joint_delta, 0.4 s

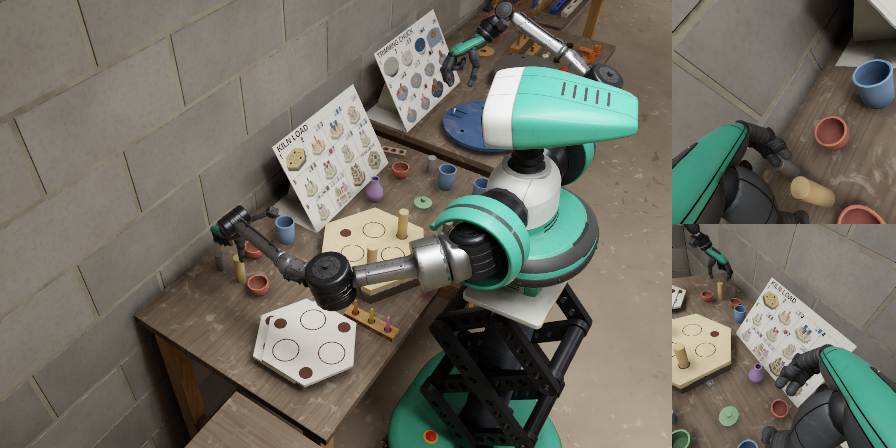R joints 98 97 -71 97 125 -85 -18, 385 -417 389, -17 29 -94, 86 51 0, 42, tips 15 18 124, 24 75 125, 6 75 126, -10 41 66, -22 39 59. L joints 77 44 -77 60 91 -49 -20, 659 285 129, -1 0 -100, -87 50 1, 56, tips 15 -11 125, 24 -82 126, 6 -82 126, -10 -40 66, -22 -39 59. Torso joints 275. Base. Camera -245 1083 1322, 43 -59 -68, -82 -58 -1

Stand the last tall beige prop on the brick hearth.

R500499500500500500500501t500500500m500500500r500500500l500500499 L483491503483500517485493t500495500i500505500m500506500r500500500l500500500 B500500500
